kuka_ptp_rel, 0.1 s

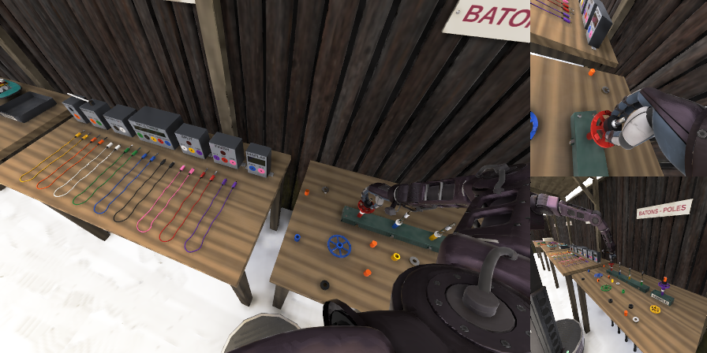R joints 61 73 -126 64 -140 -17 -122, 380 -514 136, 0 1 -100, 100 8 0, 21, tips 13 22 104, 20 56 105, 5 55 105, -8 33 51, -18 33 46. Torso joints 941. Base. Camera 121 -30 805, 58 -20 -79, -33 -95 0

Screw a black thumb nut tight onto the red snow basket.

GRIP(6.1)
SET_ring({ring_x 0.1, ring_y -0.2, ring_z -1.4})
SET_little({little_x -0.3, little_y 0.1, little_z -1.4})
